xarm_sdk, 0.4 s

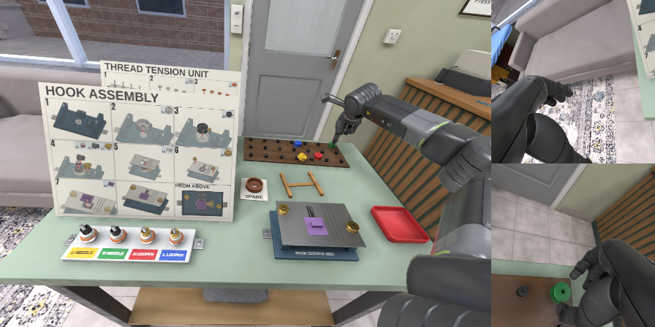R 513 -682 48, 0 0 -100, 54 -84 0, 22, tips 15 21 124, 15 73 125, 6 43 74, -10 40 66, -21 39 60. L 419 368 313, 0 0 -100, -100 0 0, 96, tips 15 12 123, 21 -106 124, 4 -106 125, -13 -107 122, -28 -104 102. Base. Head -29 32. Camera 152 -44 415, 65 -41 -64, -48 -88 8
right.set_servo_cartesian([512.9, -682.4, 47.7, -180.0, -0.2, 32.5])
right.set_gripper_position(195)
right.move_thumb(15.2, 21.0, 124.1)
right.move_index(14.9, 72.8, 125.3)
right.move_middle(6.2, 43.2, 74.2)
right.move_ring(-10.2, 40.5, 65.8)
right.move_little(-21.1, 38.9, 59.7)
left.set_servo_cartesian([418.7, 368.2, 312.6, 179.8, 0.1, -89.9])
left.set_gripper_position(850)
left.move_thumb(15.1, 12.0, 123.1)
left.move_index(21.1, -105.7, 124.2)
left.move_middle(4.0, -106.2, 125.3)
left.move_ring(-12.5, -106.9, 121.5)
left.move_little(-28.1, -104.4, 102.2)
base.move(0.0, 0.0, 0.0)
head.move(-28.9, 32.1)

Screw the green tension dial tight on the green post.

right.set_servo_cartesian([514.7, -682.9, 34.5, -179.9, -0.2, 33.0])
right.set_gripper_position(196)
right.move_thumb(15.6, 21.7, 124.1)
right.move_index(14.7, 72.2, 125.2)
right.move_middle(6.1, 43.6, 73.9)
right.move_ring(-10.2, 40.5, 66.0)
right.move_little(-21.1, 39.1, 59.1)
left.set_servo_cartesian([418.6, 368.2, 312.6, 179.8, 0.1, -89.9])
